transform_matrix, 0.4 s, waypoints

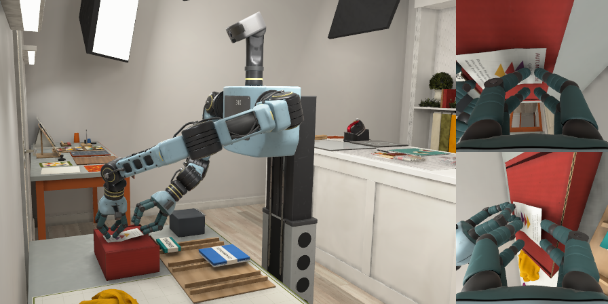R 438 -36 119, 76 2 -64, -64 0 -76, 26, tips 18 -21 131, 19 21 131, -19 21 131, -19 -21 131. L 533 -46 107, 3 -33 -94, 100 1 3, 5, tips 19 11 131, 19 -10 131, -19 -11 131, -19 11 131. Base. Camera 759 1309 552, -42 -90 -14, -91 42 1
right matrix: 0.013 -0.644 0.765 0.438 -1.000 0.000 0.016 -0.036 -0.010 -0.765 -0.644 0.119; gripper: 0.026; thumb: 0.018 -0.021 0.131; index: 0.019 0.021 0.131; middle: -0.019 0.021 0.131; ring: -0.019 -0.021 0.131
left matrix: 0.007 0.999 0.034 0.533 0.943 0.005 -0.332 -0.046 -0.332 0.034 -0.943 0.107; gripper: 0.005; thumb: 0.019 0.011 0.131; index: 0.019 -0.010 0.131; middle: -0.019 -0.011 0.131; ring: -0.019 0.011 0.131
base: 0.000 0.000 0.000

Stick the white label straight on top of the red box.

right matrix: 0.012 -0.645 0.764 0.411 -1.000 0.000 0.016 -0.040 -0.010 -0.764 -0.645 0.128; gripper: 0.033; thumb: 0.018 -0.027 0.131; index: 0.019 0.027 0.131; middle: -0.019 0.027 0.131; ring: -0.019 -0.027 0.131
left matrix: 0.005 1.000 0.031 0.532 0.941 0.006 -0.339 -0.046 -0.339 0.031 -0.940 0.101; gripper: 0.018; thumb: 0.020 0.019 0.132; index: 0.019 -0.021 0.133; middle: -0.019 -0.017 0.131; ring: -0.019 0.017 0.131
